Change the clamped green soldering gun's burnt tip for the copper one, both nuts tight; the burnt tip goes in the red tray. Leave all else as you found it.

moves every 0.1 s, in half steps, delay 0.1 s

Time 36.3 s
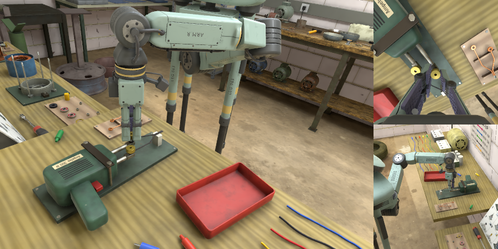C532 R479591381500600500477500597019e559538423

R500490500500504500500
R494484500500518500500
R484480501500538500500
R468482500500570498500
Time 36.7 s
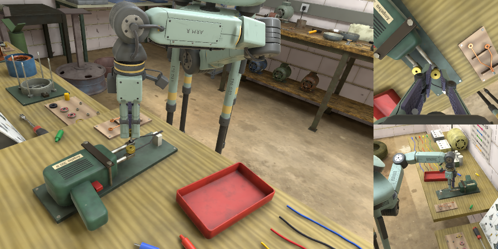C532 R478588381500600500491500600019e557538423

R454486502500596500500
R448494502500606500500
R446498502500610500500
R444502502500612500500
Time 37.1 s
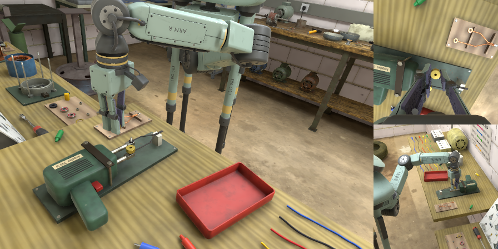C532 R467586381500600500563500578019e548543417

R448506502498610500500e454534473
R456520501500610500500
R466536503500610500500
R480548502500610502500
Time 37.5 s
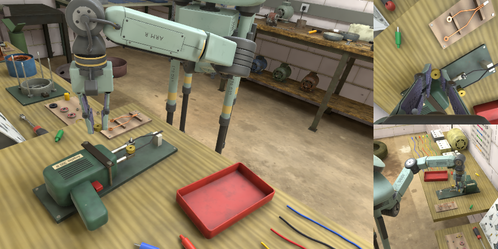C532 R457590382501600500600499506019e539550411

R490552501500608502500
R498550500500596500500e508516497
R500548500500578500500e508508499
R500534500500544500500
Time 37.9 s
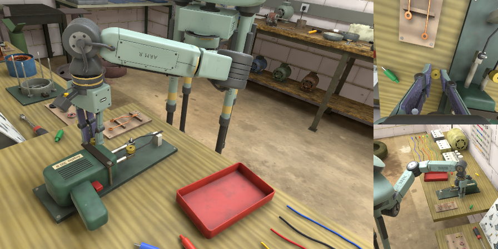C532 R456601382500600500580500439019e540556410

R500524500
R500510500
hold
hold
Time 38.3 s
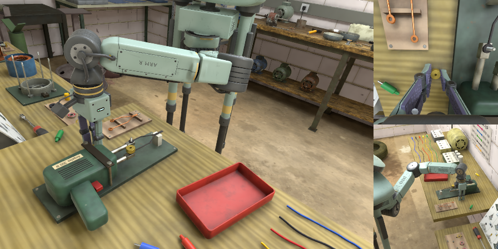C532 R456604382500600500575500434019e540558410

R500500500500500502510
R500500500500500502509
R500500500500500500500
R500500500
hold
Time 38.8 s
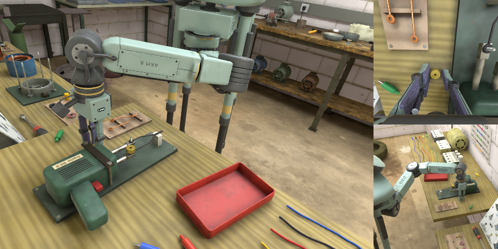C532 R456605382500600500575500434028e541558410

hold
R500482500500512500500
R500466500500530500500
R500456500500560500500
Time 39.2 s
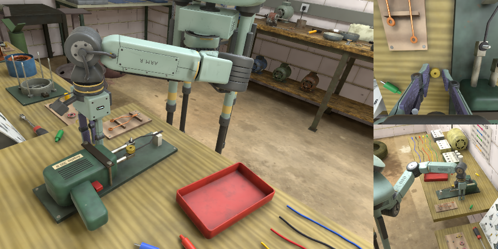C532 R456601382500600500568500427028e540556410

R500454500500586500500
R504452498500600500500e497468508
R508454495500602500500e501468510
R517458493500604500500
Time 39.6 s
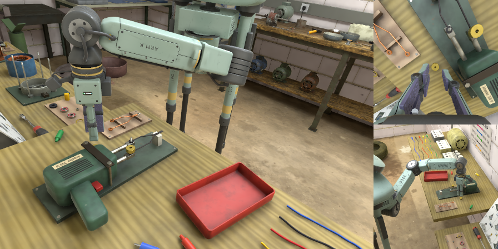C532 R457590382500600500504500400028e539551411

R525470488500602500500e515490507
R535482481500602500500e521486508
R541492481500604500500e527500506
R543500481500604500500e529502506
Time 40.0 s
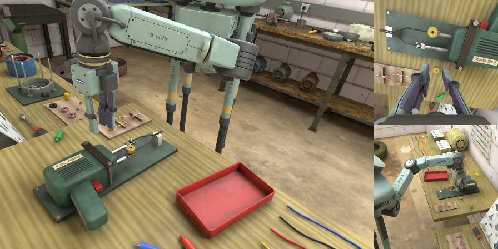C532 R464586378500600500433500426028e543550412

R542502479500602500500e531496510
R542500479500602500500
R543500481500602500500e527502508
R542504479500602500500e527496510
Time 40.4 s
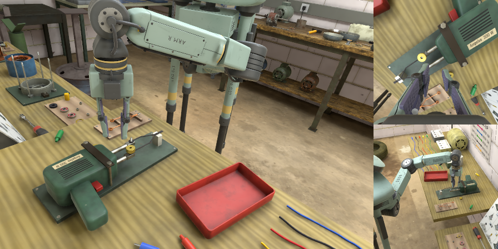C532 R473586374500600500400500493028e550550414

R541508479498604500500e527508506
R533518483498598500500
R523528488500594500500
R512528495500578498500
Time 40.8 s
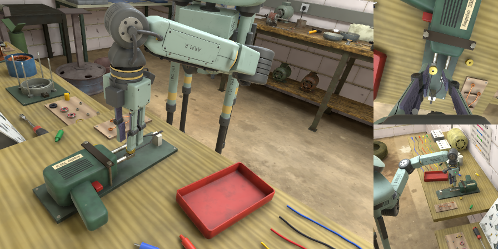C532 R480590370499600500423499563028e555555414

R504522500500554498500
R500512500500530500500
hold
hold
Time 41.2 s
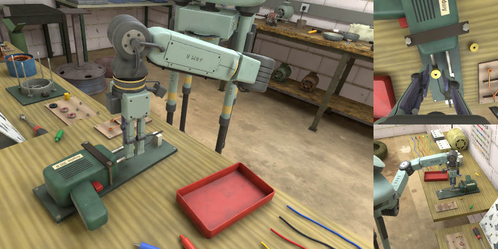C532 R481593369500600500442500581028e555557414

hold
R500500500500500500484
hold
hold
hold
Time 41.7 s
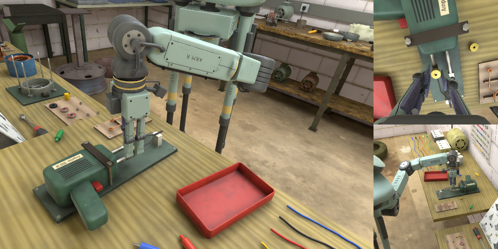C532 R481593370500600500442500581020e555557414

hold
R500500500500498500492
hold
hold
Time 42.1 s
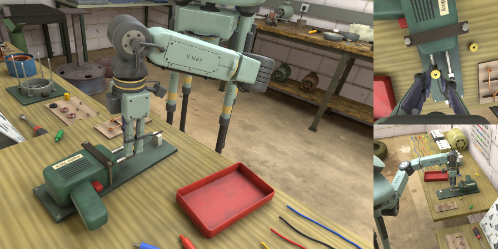C532 R481593370500600500441500581019e555557414

hold
hold
R500500500500468500500e503466510
R500502500500434500500
R500502500500406498500
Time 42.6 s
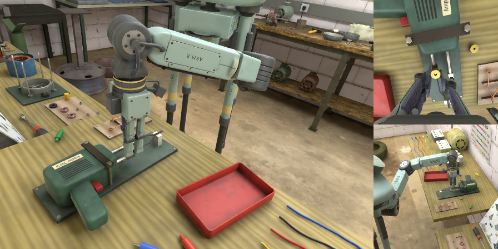C532 R481593370500600500429500571019e556553415

R500502500500388498500
R500502500500382500500
R500500500500382500500
R500500500500382500500
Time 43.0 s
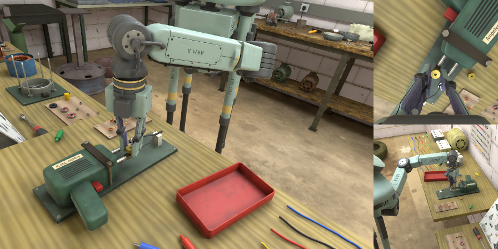C532 R481593370500600500400500496019e556548417

R500500500500380500500
R500500500500382500500
R500500500500382500500
R500500500500380500500e498490504
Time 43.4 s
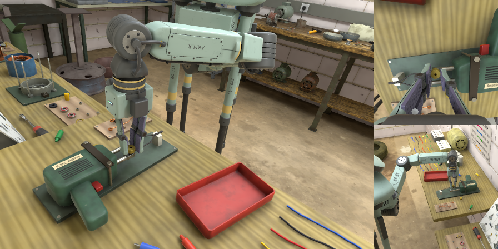C532 R481593369500600500441500419019e556542419

R500500500500384500500e502512496
R500500500500380500500
R500500500500380500500e500496502
R500500500500382500500e500506498
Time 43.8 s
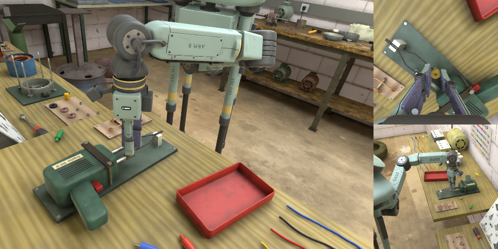C532 R481593369500600500525500403019e556543419

R500500500500380500500
R500500500500380500500e500504498
R500500500500380500500
R500500500500382500500e502506498
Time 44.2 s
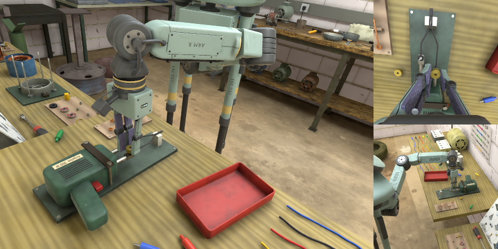C532 R481593370500600500591500459019e556543419

R500500500500380500500e502506498
R500500500500382500500
R500500500500382500500e500500500
R500500500500382500500
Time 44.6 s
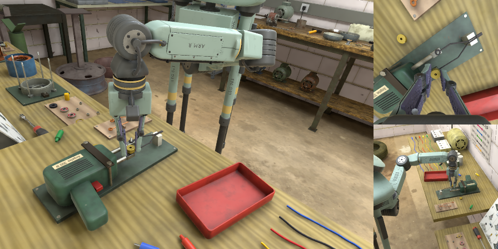C532 R481593370500600500589500546019e556543419

R500500500500382500500e500504498
R500500500500380500500e500504498
R500500500500382500500
R500500500500400500500
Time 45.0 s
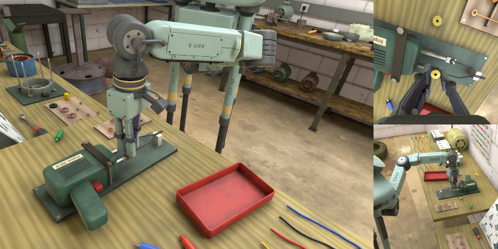C532 R481593370500600500520500598019e556542420

R500500500500420500500
R500500500500448500500
R500500500500476500510
R500500500500492500507
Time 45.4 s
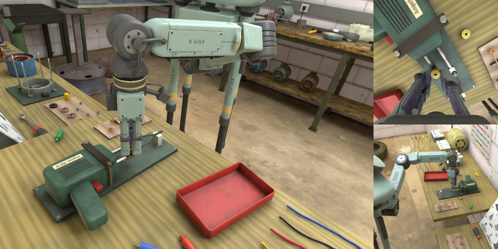C532 R481593370500600500469500595019e555539421

hold
hold
hold
hold
R500500500500534500500
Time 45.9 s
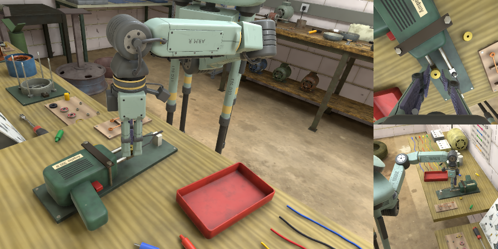C532 R481593370500600500468500595026e555538421

R500502500500570500500
R500502500500594500500
R500500500500610500500
R500500500500618500500e503534486
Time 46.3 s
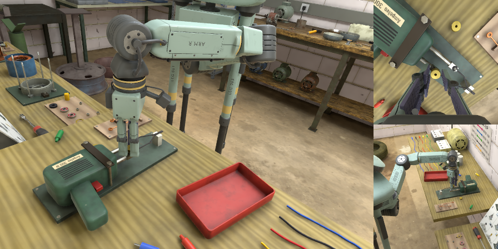C532 R481593370500600500522500598026e556543419

R500500500500620500500
R500500500500618500500
R500500500500618500500
R500500500500620500500
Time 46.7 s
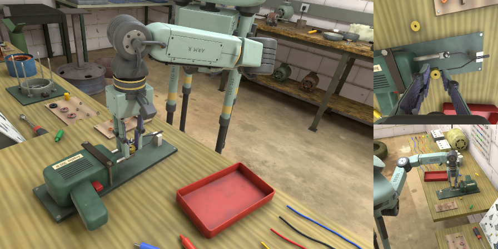C532 R481593370500600500590500543026e556550417

R500500498500616500500
R500500500500618500500
R500500500500618500500e502502500
R500502500500618500500
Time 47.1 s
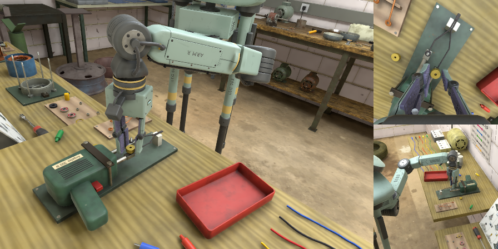C532 R481593370500600500591500458026e556553415

R500500500500620500500
R500500500500620500500e500496502
R500500498500616500500e502486506
R500500500500618500500
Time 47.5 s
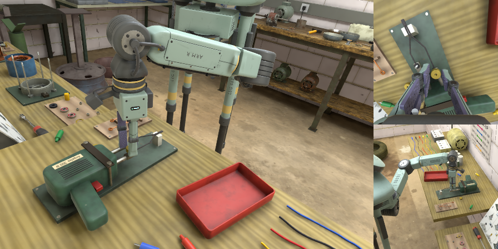C532 R481593369500600500523500403026e556552415

R500500500500618500500e502512498
R500500500500620500500e500494502
R500500500500620500500
R500500500500618500500e500506498
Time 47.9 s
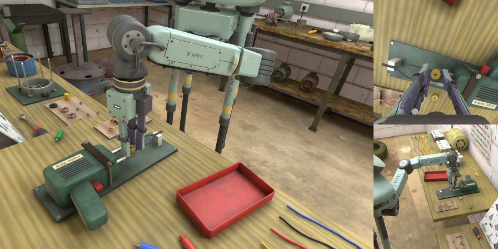C532 R481593369500600500438500421026e556553415

R500502500502616500500e498492502
R500500500500618500500
R500498502500618500500
R500500500500620500500e500498500
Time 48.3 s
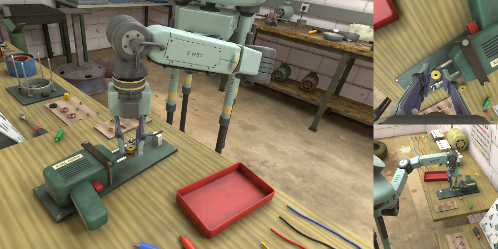C532 R481593370500600500400500498026e556554415

R498500500500616500500e500488504
R500500500500602500500
R500500500500584500486
R500500500500552500500
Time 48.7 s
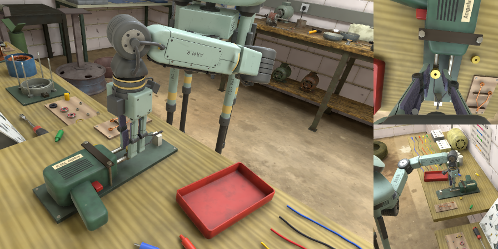C532 R481593370500600500429500571026e556554415

hold
R500500500500474500500
R500500500500432500500
R500500500500404500500
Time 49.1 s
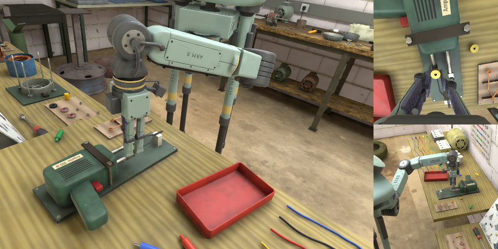C532 R481593370500600500430500571020e556553415

R500500500500388500500
R500500500500382500500
R500500500500384500500
R500500500500380500500e499468512
